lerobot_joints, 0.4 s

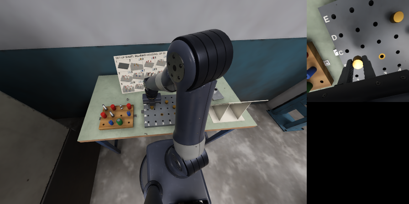R joints -20 27 108 0 46 20, 393 125 94, 0 0 -100, 0 -100 0, 24. Torso joints 530. Base. Head -5 55. Camera 13 148 695, 57 -5 -82, -8 -100 0
{"j1.pos": -20.4, "j2.pos": 26.7, "j3.pos": 107.8, "j4.pos": 0.3, "j5.pos": 45.6, "j6.pos": 20.5, "grip.pos": 22, "t1.pos": 530.2, "forward.pos": 0.0, "left.pos": 0.0, "turn_left.pos": 0.0, "pan.pos": -4.8, "tilt.pos": 55.0}

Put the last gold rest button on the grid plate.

{"j1.pos": -9.7, "j2.pos": 29.0, "j3.pos": 109.1, "j4.pos": -0.2, "j5.pos": 41.9, "j6.pos": 10.1, "grip.pos": 0, "t1.pos": 530.2, "forward.pos": 0.0, "left.pos": -0.1, "turn_left.pos": 0.0, "pan.pos": -4.9, "tilt.pos": 55.0}
